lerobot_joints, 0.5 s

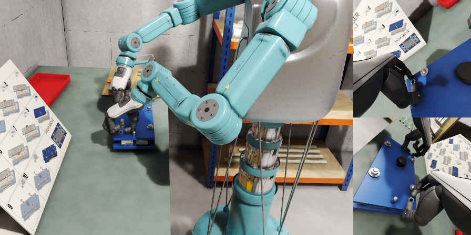R joints 72 14 -93 63 96 -40 -37, 516 14 54, 0 0 -100, 23 97 0, 6, tips 17 30 107, 19 57 106, 7 45 63. L joints 37 37 -58 108 10 -86 78, 473 206 53, 0 0 -100, -93 -37 0, 7, tips 18 -30 106, 18 -61 108, 7 -45 63. Torso joints 376. Base. Camera 233 1105 635, 7 -87 -49, -99 -11 5
{"right_j1.pos": 72.1, "right_j2.pos": 13.7, "right_j3.pos": -93.4, "right_j4.pos": 63.2, "right_j5.pos": 96.2, "right_j6.pos": -40.2, "right_j7.pos": -37.2, "right_grip.pos": 6, "right_thumb_x.pos": 17.4, "right_thumb_y.pos": 29.7, "right_thumb_z.pos": 107.1, "right_index_x.pos": 19.1, "right_index_y.pos": 56.7, "right_index_z.pos": 106.1, "right_middle_x.pos": 6.7, "right_middle_y.pos": 44.9, "right_middle_z.pos": 62.8, "left_j1.pos": 36.9, "left_j2.pos": 36.9, "left_j3.pos": -57.9, "left_j4.pos": 108.1, "left_j5.pos": 10.2, "left_j6.pos": -86.3, "left_j7.pos": 78.1, "left_grip.pos": 8, "left_thumb_x.pos": 18.3, "left_thumb_y.pos": -30.4, "left_thumb_z.pos": 106.4, "left_index_x.pos": 17.9, "left_index_y.pos": -61.0, "left_index_z.pos": 108.5, "left_middle_x.pos": 6.7, "left_middle_y.pos": -44.7, "left_middle_z.pos": 63.0, "t1.pos": 375.5, "forward.pos": 0.0, "left.pos": 0.0, "turn_left.pos": 0.0}

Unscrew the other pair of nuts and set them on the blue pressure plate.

{"right_j1.pos": 72.0, "right_j2.pos": 13.5, "right_j3.pos": -93.6, "right_j4.pos": 63.2, "right_j5.pos": 96.1, "right_j6.pos": -40.2, "right_j7.pos": -37.1, "right_grip.pos": 15, "right_thumb_x.pos": 17.4, "right_thumb_y.pos": 28.0, "right_thumb_z.pos": 106.9, "right_index_x.pos": 16.8, "right_index_y.pos": 71.3, "right_index_z.pos": 107.9, "right_middle_x.pos": 5.8, "right_middle_y.pos": 43.8, "right_middle_z.pos": 73.8, "left_j1.pos": 36.9, "left_j2.pos": 36.9, "left_j3.pos": -57.9, "left_j4.pos": 108.1, "left_j5.pos": 10.2, "left_j6.pos": -86.2, "left_j7.pos": 78.2, "left_grip.pos": 12, "left_thumb_x.pos": 17.7, "left_thumb_y.pos": -27.4, "left_thumb_z.pos": 106.4, "left_index_x.pos": 17.3, "left_index_y.pos": -65.5, "left_index_z.pos": 107.4, "left_middle_x.pos": 6.7, "left_middle_y.pos": -43.7, "left_middle_z.pos": 74.1, "t1.pos": 375.5, "forward.pos": -0.2, "left.pos": 0.1, "turn_left.pos": 0.0}
